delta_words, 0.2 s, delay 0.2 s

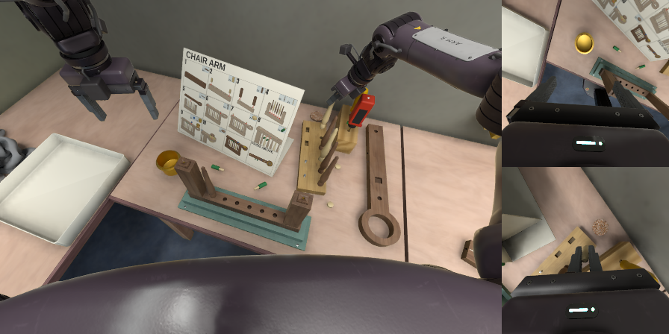R 287 516 583, -23 93 28, 78 0 63, 12. L -281 350 351, 0 100 0, 100 0 4, 110. Base. Camera 684, 0 86 51, 100 0 0

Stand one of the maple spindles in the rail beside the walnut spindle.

R left 27 up 57 near 36 ccw 7 tipright 1 close 12 L near 1 B500500500
